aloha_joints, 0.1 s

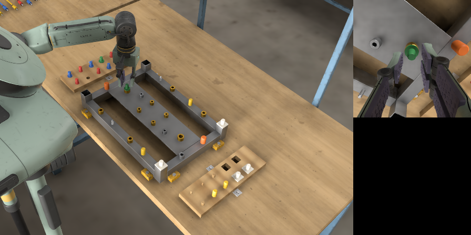R joints -75 108 74 110 -113 -98 -68, 640 121 92, -1 0 -100, -49 87 0, 26. Torso joints 586. Base. Camera -139 -736 1146, 54 42 -73, 67 -74 6
[-1.315, 1.890, 1.295, 1.925, -1.970, -1.710, -1.189, 0.22, 0.586, 0.000, 0.000, 0.000]

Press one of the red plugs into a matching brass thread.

[-1.350, 1.894, 1.279, 1.863, -1.972, -1.747, -1.105, 0.22, 0.587, 0.000, 0.000, 0.000]
